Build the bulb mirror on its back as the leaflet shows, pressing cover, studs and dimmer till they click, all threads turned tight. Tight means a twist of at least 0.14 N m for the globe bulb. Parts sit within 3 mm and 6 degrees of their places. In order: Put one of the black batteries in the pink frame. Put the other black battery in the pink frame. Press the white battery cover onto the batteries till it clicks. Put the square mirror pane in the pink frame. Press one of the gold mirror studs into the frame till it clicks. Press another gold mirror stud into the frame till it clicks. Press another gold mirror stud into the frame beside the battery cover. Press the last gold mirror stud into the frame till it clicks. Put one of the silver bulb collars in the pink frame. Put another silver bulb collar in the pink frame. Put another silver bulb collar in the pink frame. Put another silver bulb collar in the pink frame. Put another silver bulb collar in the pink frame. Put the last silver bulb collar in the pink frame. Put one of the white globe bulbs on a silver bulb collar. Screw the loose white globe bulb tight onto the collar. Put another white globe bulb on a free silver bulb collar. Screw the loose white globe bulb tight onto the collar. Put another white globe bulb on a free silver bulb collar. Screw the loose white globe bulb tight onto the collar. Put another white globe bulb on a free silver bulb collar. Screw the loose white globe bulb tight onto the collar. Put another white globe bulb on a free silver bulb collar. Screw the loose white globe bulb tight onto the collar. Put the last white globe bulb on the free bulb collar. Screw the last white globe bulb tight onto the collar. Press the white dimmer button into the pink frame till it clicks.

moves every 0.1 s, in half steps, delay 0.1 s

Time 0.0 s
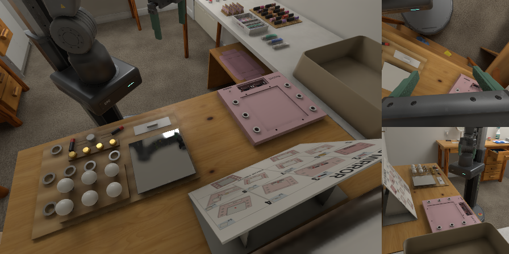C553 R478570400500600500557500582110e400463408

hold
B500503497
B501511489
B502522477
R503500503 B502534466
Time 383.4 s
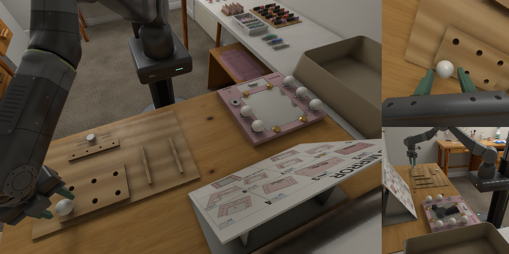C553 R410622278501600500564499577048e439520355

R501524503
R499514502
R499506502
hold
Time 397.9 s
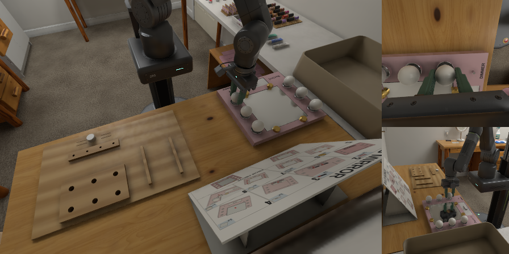C553 R536625375500600500468500595038e510485412

R497498501500618500500
R497498501500618500500
R497498501500618500500
R497498501500618500500
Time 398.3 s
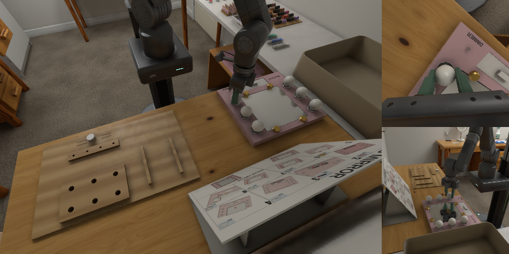C553 R536625375500600500555500584038e510485412

R497498501500618500500
R497498501500618500500
R497498501500618500500
R497498501500618500500
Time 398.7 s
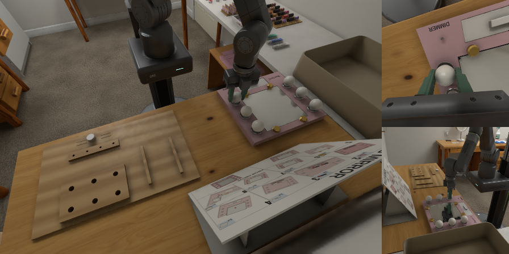C553 R536625375500600500600500509038e510485412

R497498501500618500500
R497498501500618500500
R497498501500618500500
R497498501500616500500
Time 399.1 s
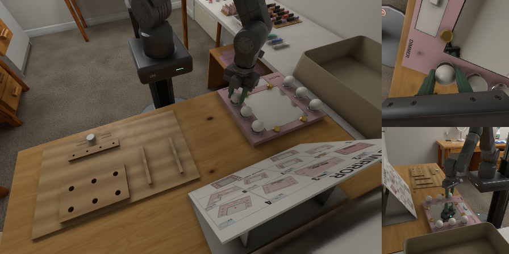C553 R536625375500600500569500428038e510485412

R497498501500616500500
R497498501500618500500
R497498501500600500500
R497498501500554500500
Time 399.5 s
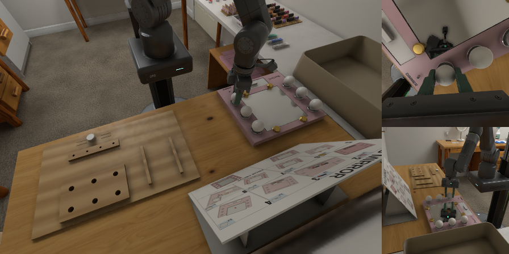C553 R536625375500600500487500401038e511485412

hold
hold
R497498501500500500510
R497498501500500500506
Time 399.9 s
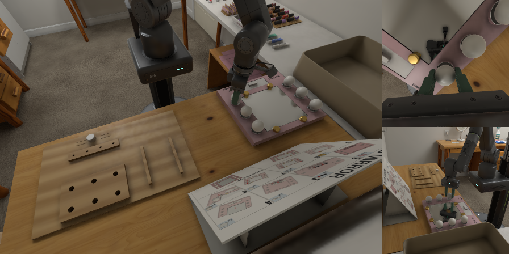C553 R536625375500600500464500407038e511485412

hold
hold
hold
hold
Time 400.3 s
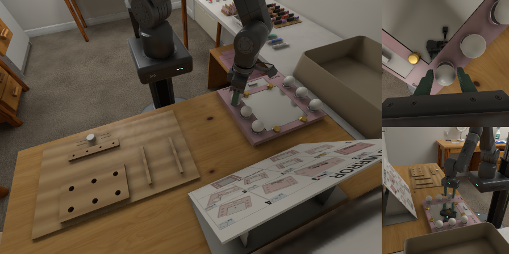C553 R536625375499600500464500407048e511485412

R499498502500496500500
R499498502500460500500
R497498501500414500500
R497498501501388498500
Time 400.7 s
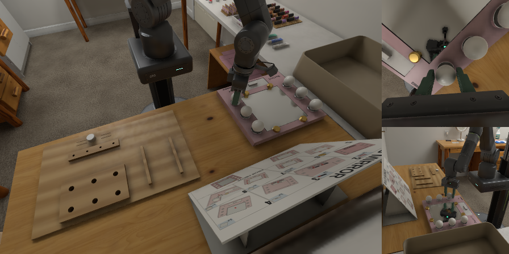C553 R536625375499600500476500403044e511485412

R498498499501382498500
R498500499500382500500
R497500501500382500500
R497498501500382500500
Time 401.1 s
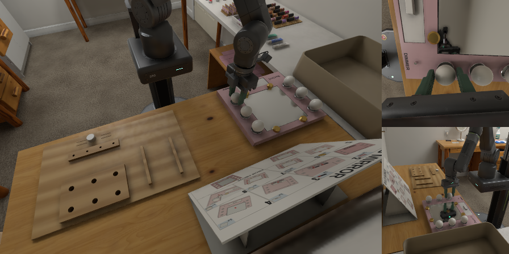C553 R536625375500600500559500419044e510485412

R497498501500384500500
R497498501500382500500
R499498502500382500500
R500498500500382500500
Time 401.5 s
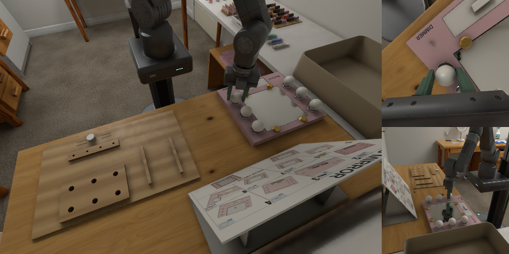C553 R536625375500600500600500496044e510485412

R498500499500382500500
R497500501500382500500
R497498501500382500500
R497498501500382500500
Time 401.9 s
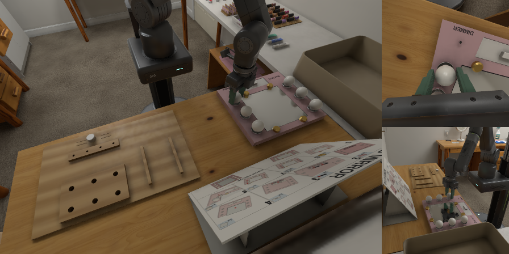C553 R536625375500600500565500576044e510485412

R497498501500384500500
R497498501500384500500
R497498501500382500500
R498500499500382500500
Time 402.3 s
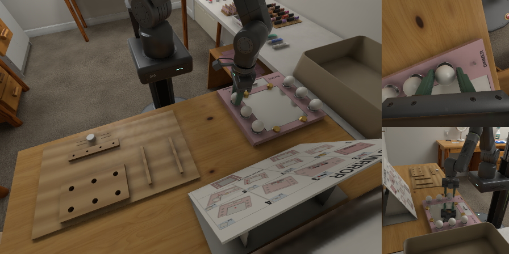C553 R536625375500600500482500598044e510485412

R500500500500382500500
R499498502500382500500
R497498501500382500500
R497498501500382500500
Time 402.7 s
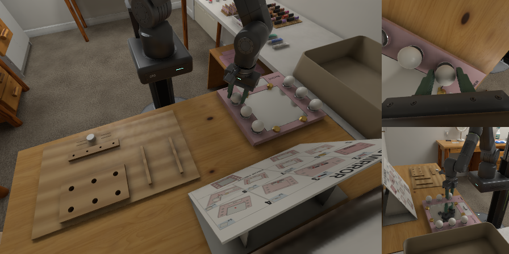C553 R536625375500600500411499546044e511485412

R497498501501382498500
R497498501501382498500
R497498501500386500494
R497500501500424500500
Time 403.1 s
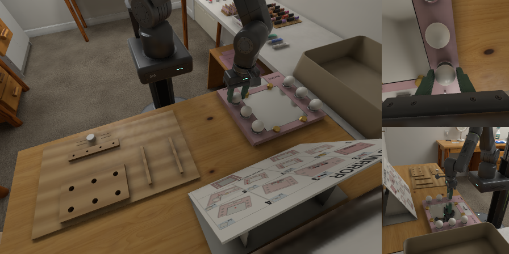C553 R536625375500600500409500459044e510485412

R498500499500470500500
R498498499
R498498499498500499494
hold
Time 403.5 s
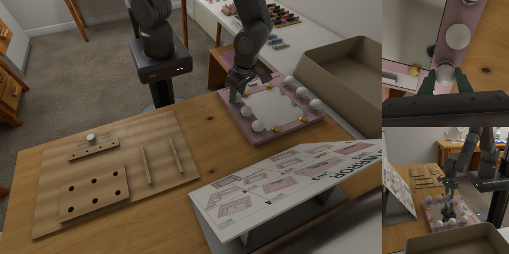C553 R536625375499600501428500431039e511485412

R498498499500504500494
R498498499500540500500
R498498499500588500500
R498498499500612500500
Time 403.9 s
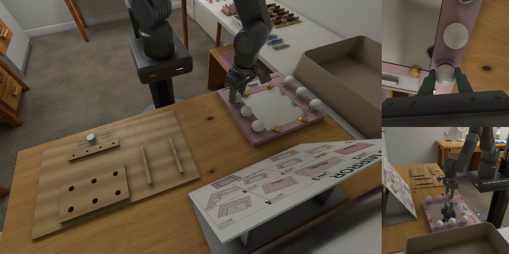C553 R536625375500600500420500440038e510485412

R498498499500618500500
R498498499500620500500
R498498499500618500500
R498498499500618500500
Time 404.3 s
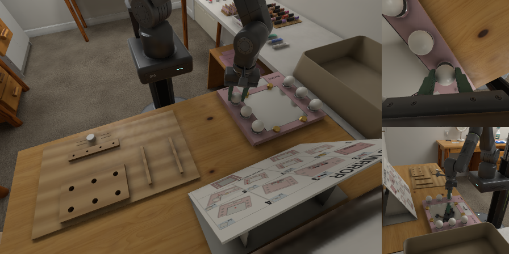C553 R536625375500600501403500523038e511485412

R496498501500618500500
R496498501500618500500
R496498501499620502500
R496498501499620502500
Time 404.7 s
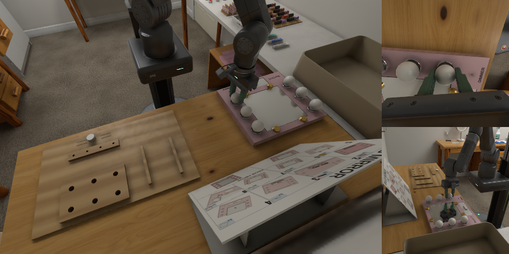C553 R537625375501600500457500590038e510485412

R496498501500618500500
R496498501500618500500
R495498502500620500500
R495498502500620500500
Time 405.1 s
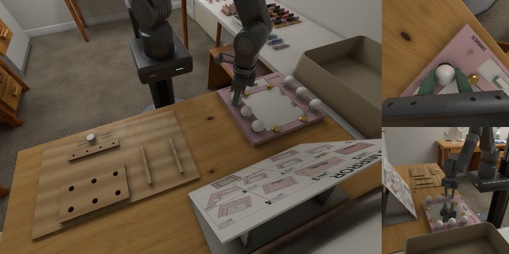C553 R537625375500600500544500590038e511486412

R495498502500618500500
R497498503500618500500
R497498503500618500500
R497498503500618500500
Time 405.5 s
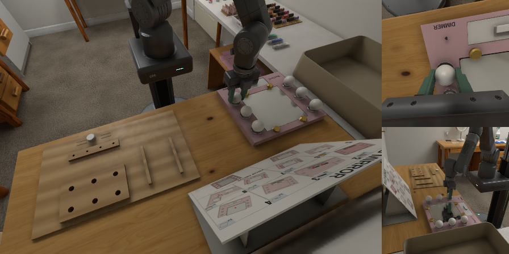C553 R536625375500600500598500520038e511486412

R497498503500618500500
R497498503500618500500
R497498503500618500500
R499498504500618500500
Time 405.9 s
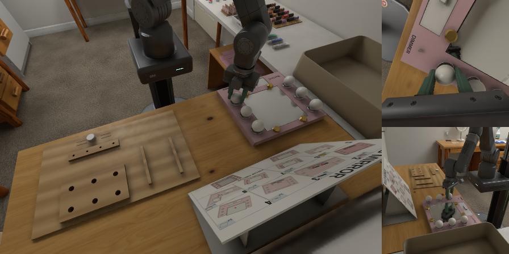C553 R536626375500600500577500436038e511486412

R499498502500618500500
R499498502501618498500
R499498502501616498500
R499496502500578500500
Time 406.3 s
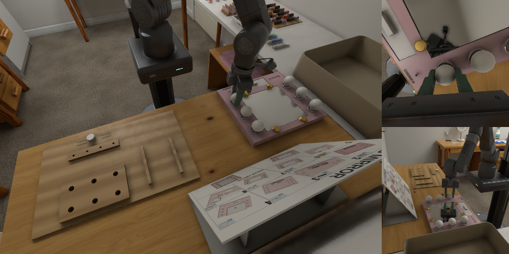C553 R536626375500600500498500400038e511486412

R499496502500530500500
hold
hold
R499496502500500500510
